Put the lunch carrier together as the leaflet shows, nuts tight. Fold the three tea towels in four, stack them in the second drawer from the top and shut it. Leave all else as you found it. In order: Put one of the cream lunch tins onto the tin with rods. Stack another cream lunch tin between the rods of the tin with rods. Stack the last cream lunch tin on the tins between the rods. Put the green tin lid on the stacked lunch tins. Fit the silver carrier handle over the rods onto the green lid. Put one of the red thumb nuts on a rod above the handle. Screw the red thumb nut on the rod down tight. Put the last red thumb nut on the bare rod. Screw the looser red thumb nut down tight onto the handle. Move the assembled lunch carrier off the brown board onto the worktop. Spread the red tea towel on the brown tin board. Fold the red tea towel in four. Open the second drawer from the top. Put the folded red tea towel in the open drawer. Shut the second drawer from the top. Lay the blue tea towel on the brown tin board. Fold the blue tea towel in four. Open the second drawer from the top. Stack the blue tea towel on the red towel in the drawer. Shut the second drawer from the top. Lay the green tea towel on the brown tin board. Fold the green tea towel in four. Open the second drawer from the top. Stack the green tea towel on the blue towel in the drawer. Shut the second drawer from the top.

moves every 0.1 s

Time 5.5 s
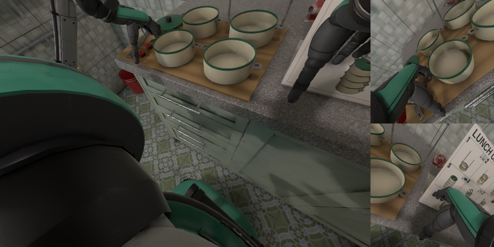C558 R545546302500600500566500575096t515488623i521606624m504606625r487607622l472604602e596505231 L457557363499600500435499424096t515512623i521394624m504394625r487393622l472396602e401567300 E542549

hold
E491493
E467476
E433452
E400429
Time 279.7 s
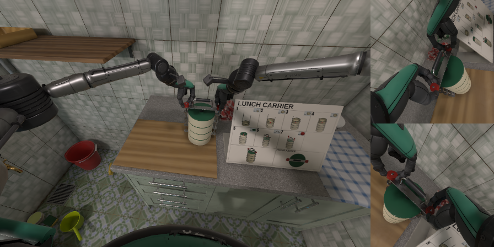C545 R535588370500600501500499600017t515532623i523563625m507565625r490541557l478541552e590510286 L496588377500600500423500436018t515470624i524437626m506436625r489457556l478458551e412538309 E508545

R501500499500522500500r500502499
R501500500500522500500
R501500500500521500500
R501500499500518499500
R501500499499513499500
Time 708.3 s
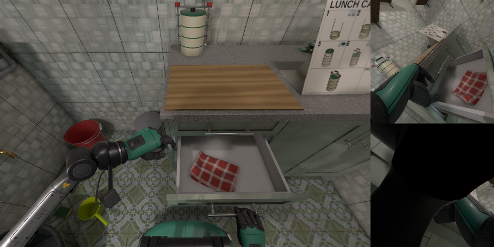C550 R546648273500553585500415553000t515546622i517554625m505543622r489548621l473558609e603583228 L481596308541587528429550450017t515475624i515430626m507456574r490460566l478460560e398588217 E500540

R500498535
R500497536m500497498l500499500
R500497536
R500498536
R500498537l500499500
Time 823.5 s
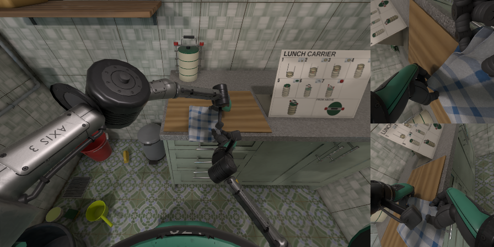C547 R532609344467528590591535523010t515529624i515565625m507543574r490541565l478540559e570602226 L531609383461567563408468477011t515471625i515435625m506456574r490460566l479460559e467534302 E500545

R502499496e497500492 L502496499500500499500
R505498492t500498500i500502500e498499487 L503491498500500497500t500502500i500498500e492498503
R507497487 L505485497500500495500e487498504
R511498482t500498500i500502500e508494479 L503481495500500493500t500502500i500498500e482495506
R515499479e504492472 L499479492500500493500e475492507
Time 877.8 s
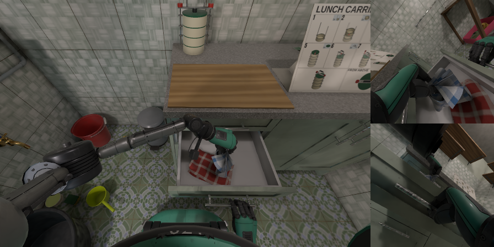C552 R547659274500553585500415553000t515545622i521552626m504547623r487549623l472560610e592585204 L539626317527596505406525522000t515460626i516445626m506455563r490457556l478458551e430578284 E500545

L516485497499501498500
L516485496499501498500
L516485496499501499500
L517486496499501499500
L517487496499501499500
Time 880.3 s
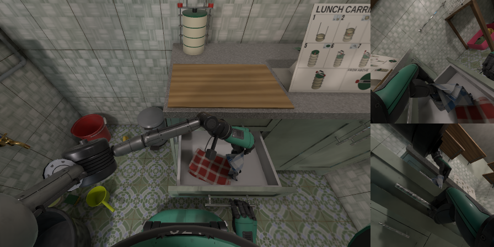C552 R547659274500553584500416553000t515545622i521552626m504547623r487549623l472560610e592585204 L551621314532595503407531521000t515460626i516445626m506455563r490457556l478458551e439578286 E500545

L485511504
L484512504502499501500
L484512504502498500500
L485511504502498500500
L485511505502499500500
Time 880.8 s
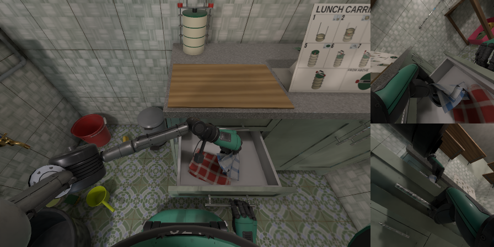C552 R547659274500553585500415553000t515545622i521552626m504547623r487549623l472560610e592585204 L542627316532595508407530520000t515460626i516445626m506455563r490457556l478458551e432580283 E500545

L485511504502499500500
L484512504502499500500
L485512504503499501500
L485512504503499501500
L485513504
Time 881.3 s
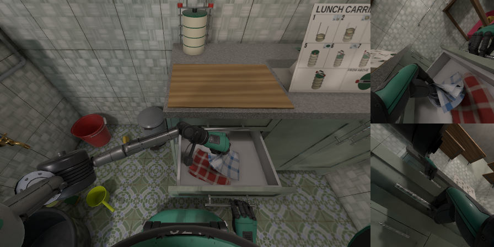C552 R547659274500553584500416553000t515545622i521552626m504547623r487549623l472560610e592585204 L535633318531594512406528519000t515460626i516445626m506455563r490457556l478458551e426582280 E500545

L486513505502500500500e491500497
L486512505503499501500
L485512504503499501500
L486512504
Ri498474486r500497499l501499500 L487511504502499500500
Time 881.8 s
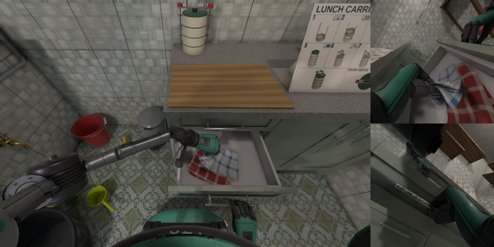C552 R547659274500553584500416553000t515545622i521552626m504547623r487549623l472560610e592585204 L526640321530594516406527520000t515460626i516445626m506455563r490457556l478458551e421582278 E500545

L489510503
L492507502502500501500
L495504502
hold
hold
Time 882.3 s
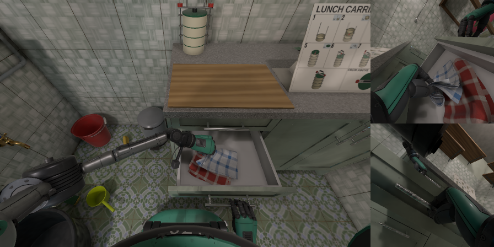C552 R547659274500553585500415553000t515545622i521552625m504547623r487549623l472560610e592585204 L522643322529594518405526520000t515460626i516445626m506455563r490457556l478458551e419583276 E500545

hold
hold
hold
L501499499
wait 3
L500501500
L499502500
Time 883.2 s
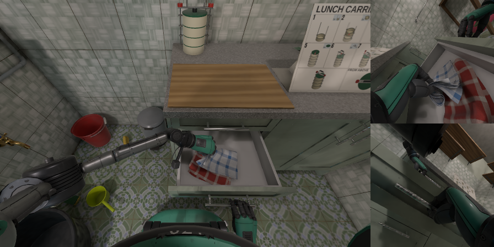C552 R547659274500553585500415553000t515545622i521552625m504547623r487549623l472560610e592585204 L523643322529594518405526520000t515460626i516445626m506455563r490457556l478458551e420583276 E500545

L498503501
L496504501
L495506501501499500500
L495507502501499501500
L495508502501500501500
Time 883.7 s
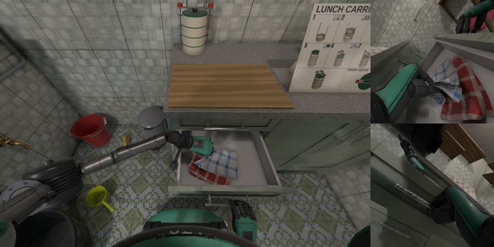C552 R547659274500553585500415553000t515545622i521552625m504547623r487549623l472560610e592585204 L520646323529594519405525519000t515460626i516445626m506455563r490457556l478458551e419583275 E500545

L495507501
L496507497498499501500
Rt500528485r501497498 L497505495496498502500
L497505493495498502500
L497504492495498502500
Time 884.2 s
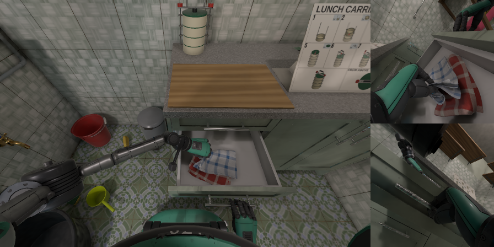C552 R547659274500553585500415553000t514545622i521552625m504547623r487548623l472560610e592585204 L518649322526595517404524517000t515460626i516445626m506455563r490457556l478458551e419584274 E500545

L497505492494498502500
L497505492494498502500
L497505492494498501500
L498505493495498501500
L497506494495498502500
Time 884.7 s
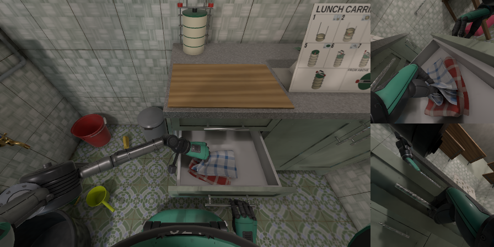C552 R547659274500553585500415553000t514545622i521551625m504547623r487548622l472560610e592585204 L516653317523597507403523510000t515460626i516445626m506455563r490457556l478458551e418584273 E500545

L497506493495498502500
L497505494495498501500
L498505495496498501500
L499503497497499501500
L499502498498500501500
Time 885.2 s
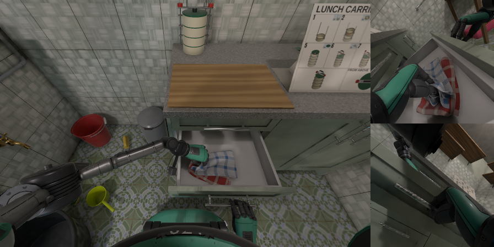C552 R547659274500553585500415553000t514545622i521551625m504547623r487548622l472560610e592585204 L515655314521598500402521505000t515460626i516445626m506455563r490457556l478458551e418585272 E500545

hold
hold
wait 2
L500499501
L499499502501500500500
L499499504502501500500
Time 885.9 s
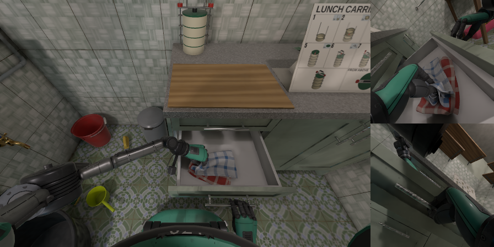C552 R547659274500553585500415553000t514545622i521551625m504547623r487548622l472559610e592585204 L514656315521598500402521506000t515460626i516445626m506455563r490457556l478458551e418585273 E500545

L498499505503502500500
L497499506503502500500
L497500506503501500500
L497499506503501499500
L497499505503502499500
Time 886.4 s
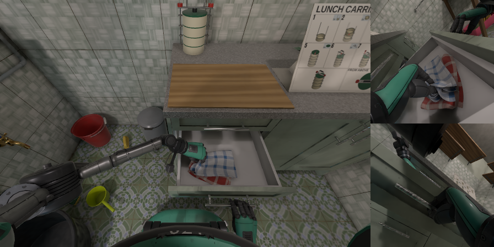C552 R547659274500553585500415553000t514545622i521551625m504547623r487548622l472559610e592585204 L513655318522598504403521510000t515460626i516445626m506455563r490457556l478458551e418585273 E500545

L498500504502502500500
Rt501528484r501499500l499499500 L499500503
L499499502501500500500
hold
Rr500498499l501498500
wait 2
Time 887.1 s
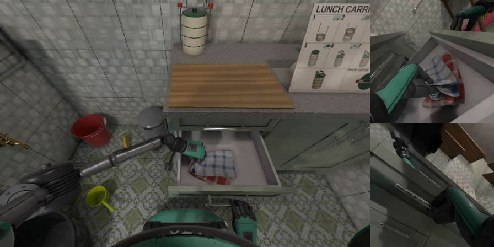C552 R547659274500553585500415553000t514545622i521551625m504547623r487548623l472559610e592585204 L512655319522597506403521511000t515460626i516445626m506455563r490457556l478458551e418585273 E500545

hold
Lt502478492i504522491m500500501
Lt501490496i502511496m500502503r500501502l500501501
Lt500503498i500498498m500501507r500502507l501501504
Lt500508498i499493499r500502509l501502505
Lt500508498i499492499m500500505
Lt500507499i499493500r500500504
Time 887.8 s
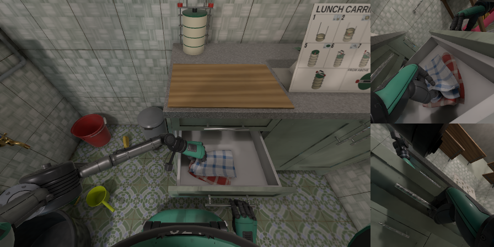C552 R547659274500553585500415553000t514545622i521551625m504547623r487548623l472559610e592585204 L512655319522597506403521511004t515467624i516440625m506456570r490460565l479460556e418585273 E500545

Lt500503500i500497500m500500502l500500502
Rl501497499 Lt500500501i500500501m500500502
Lt500503501i500497501m500500502l500500502
L498500500i499497500m500500502l500500502
L495499500t500506500i499495500m500500502
L492496499i499496500
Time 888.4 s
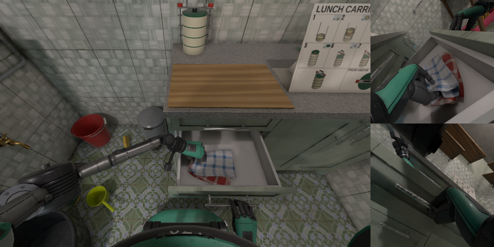C552 R547659274500553585499415553000t514545622i521551625m504547623r487548623l472559610e592585204 L512655319522597506403521511010t515471625i515436626m506456573r490460566l478460559e417584273 E500545

L493495499l501501501
L495496499i500498500
L496495499501499500500e493495501
L494491499
L492487499501498500500
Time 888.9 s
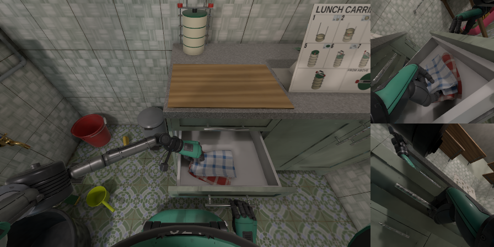C552 R547659274500553585499415553000t514545622i521551625m504547623r487548623l472558610e592585204 L508652319522597507403521511015t515475625i515432626m506457574r490460566l479461560e413582272 E500545

L490485498
L491483497500497500500
L492482496500496499500
L492482496500496499500
L492481496500496499500
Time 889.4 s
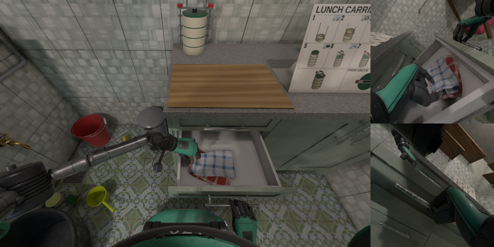C552 R547659274500553585499415553000t514545622i521551625m504547623r487548623l472559610e592585205 L503643318522597509402522505015t515475625i515432626m506457574r490460566l479461560e404579270 E500545

L493481496500496499500t500501500i500499500
L493482495500496499500
L494483496500496499500
L495485497500497499500
L496488497499498499500
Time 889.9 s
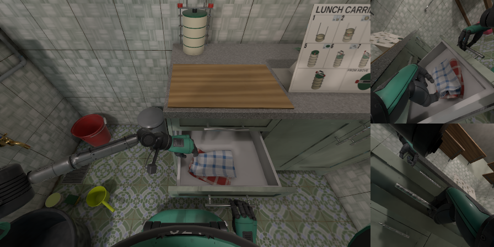C552 R547659274500553585499415553000t514545622i521551625m504547623r487548623l472558610e592585205 L499634316523597511403524498017t515475624i515431626m506457574r490460566l479461560e397575267 E500545

L497493498
L499496499500499500500
hold
hold
hold
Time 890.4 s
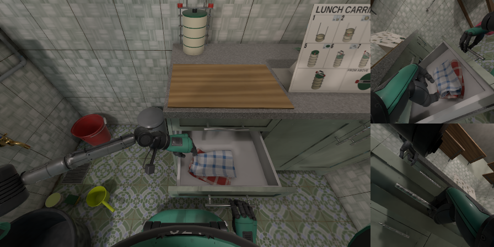C552 R547659274500553585499415553000t514545622i521551625m504547623r487548623l472558610e592585205 L499632316523597511403524496017t515475624i515431626m506457574r490460566l479461560e396574267 E500545

L502500500500499500500
L503501500500497500500
L506502500499494500500
L509502500498491500500
L512503500498489501500
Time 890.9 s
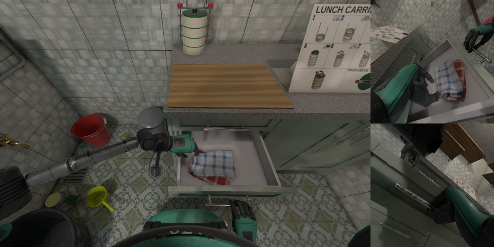C552 R547659274500553585499415553000t514545622i521551625m504547623r487548623l472558610e592585205 L501633316522597512404523485017t515475624i515431626m506457574r490460566l479461560e397576266 E500545

L513504500498487502500
L513504501499486501500
L514504501499485501500
L514504501498485501500e516518491
L513504502498486501500
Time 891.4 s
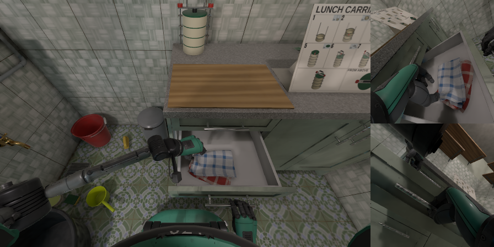C552 R547659274500553585499415553000t514545622i521551625m504547623r487548623l472559610e592585205 L508636317516598513411520460017t515475624i515431626m506457574r490460566l479461560e404584262 E500545

L513504502498486501500
L513504502499486502500
L513504502499485502500
L512504502498485501500t500499500i500501500
L511504502498486501500
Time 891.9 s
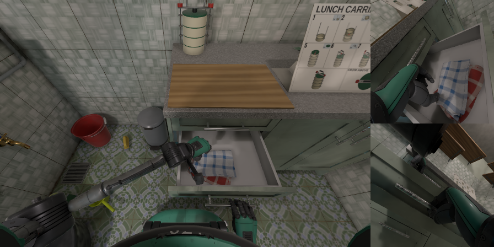C552 R547659274500553585499415553000t514545622i521551625m504547623r487548623l472558610e592585204 L514638317511599513423517439017t515475624i515431626m506457574r490460566l479461560e416593256 E500545

L511505503499486501500
L512505504499486501500
L512506504498486501500
L514507505498486501500
L515509507498486501500
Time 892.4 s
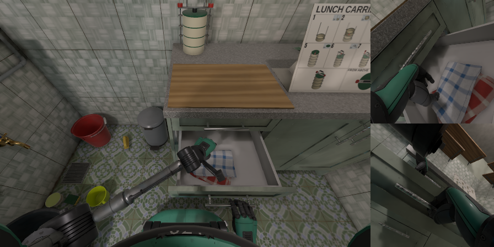C552 R547659274500553585499416553000t514545622i521551625m504547623r487548623l472558610e592585204 L521642320506599512443513419015t515475624i515432626m506457574r490460566l479461560e430599251 E500545

L515511509498486500500
L514511510499485500500
L513510510499486500500e528501500
L513509510498486500500e527499502
L511509509498486500500e526498502
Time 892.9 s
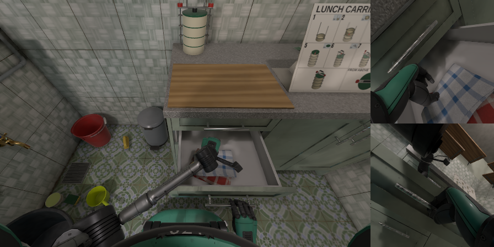C552 R547659274500553585499415553000t514545622i521551625m504547623r487548623l472558610e592585204 L528648325503600509466510406015t515475624i515432626m506457574r490460566l479461560e446600250 E500545

L510508508499486500500e522496506
L509508507499490500500e515495510
L507507507499494500500e510495511
L504509507e506496511
L503509507500499500500e503496511
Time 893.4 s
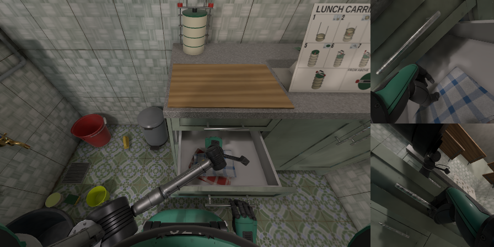C552 R547659274500553585499415553000t514545622i521551625m504547623r487548623l472558610e592585204 L532653329501600508479508402015t515475624i515432626m506457574r490460566l479461560e454598254 E500545

L502508507e501496511
L502506506e500496510
L501504504e499496509
L500503502e498497507
hold
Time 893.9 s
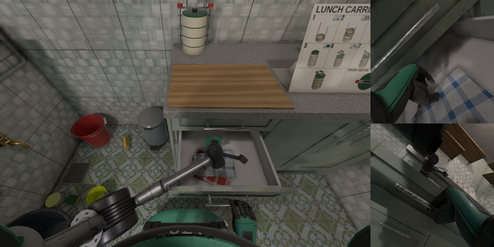C552 R547659274500553585499415553000t514545622i521551625m504547623r487548623l472558610e592585204 L532656332502600508480508402015t515475624i515432626m506457574r490460566l479461560e454596260 E500545

hold
hold
L501501500
L501502500e498498506
L501504500e497497508
L499506501e497497507
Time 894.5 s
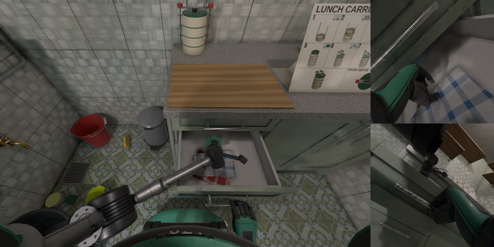C552 R547659274500553585499415553000t514545622i521551625m504547623r487548623l472558610e592585204 L532657332502600508480509402015t515475624i515432626m506457574r490460566l479461560e453595262 E500545

L500507501e499497506
L500507501e499497507
L501505500e499497506
L500503501e499497505
Le499498503
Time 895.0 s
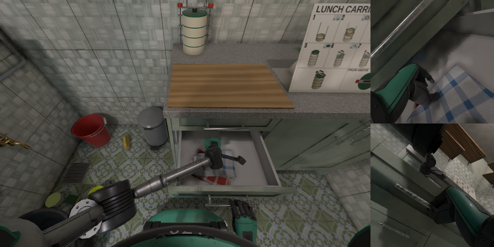C552 R547659274500553584499416553000t514545622i521551625m504547623r487548623l472558610e592585204 L532660333502600509480509402015t515475624i515432626m506457574r490460566l479461560e453594265 E500545

hold
hold
Lt500498500i500502500
Rt502528484r500499500 L500500499t500495499i500506499m500500499l500500499
Lt500498500i500503500m499500500l500499500e497498505
L500500498t500498499i500503499m499500500l500499500
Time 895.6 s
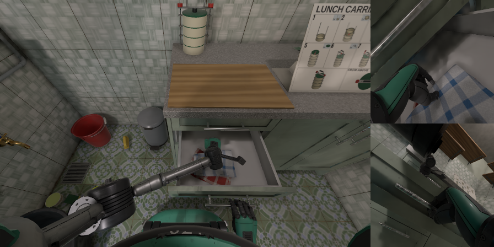C552 R547659274500553585499415553000t515545622i521551625m504547623r487549623l472559610e592585204 L532660332502600509480509402010t515472624i515436625m506457574r490460566l479461559e452593266 E500545

L499500497t501494499i501506499m500500499r500500499l500500499e496497505
L499500496t500496500i500503500m500500501r501500500l500501500
L499500497i500503501r500500501
L500500496t500499501i500502501m500500501r500500501
L500500496t500497500i500505500
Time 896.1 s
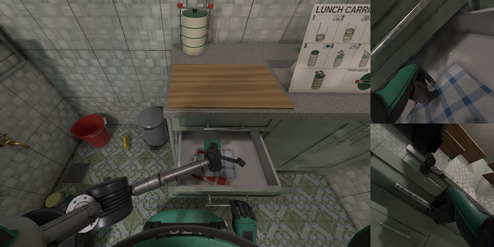C552 R547659274500553585499415553000t515545622i521551625m504547623r487549623l472558610e592585205 L531660331502600509480509402004t515468624i516440626m506457575r490460566l479461559e451593267 E500545

Lt500496500i501506499
Lt500496500i501506500
Lt500496500i501505500
Lt499496500i500505500
Lt500496500i501506499
